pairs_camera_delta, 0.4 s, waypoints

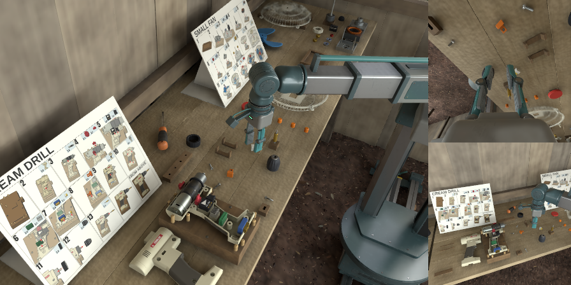R 118 2 1223, -5 74 67, -58 -57 58, 28. Base. Camera 920, 5 -74 -67

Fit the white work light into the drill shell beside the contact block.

position x=+12 y=-32 z=+82 rotation rx=-1.9 ry=+24.9 rz=+22.8 | base forward=+0 left=+0 turn_left=+0.0
